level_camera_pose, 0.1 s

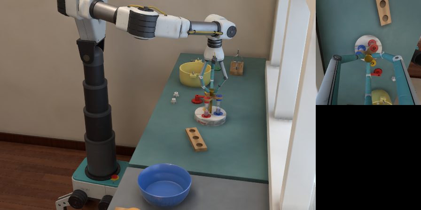R 227 784 1619, 0 100 0, -81 0 59, 20, tips 0 -16 198, 14 9 199, -14 9 198. Base. Camera 927, 0 47 88, 100 1 0
R557696655500600500419500559020t500500500i500500500m500500500 B500500500

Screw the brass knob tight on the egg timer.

R557696655500600501461499592019t500524490i467482484m530480485
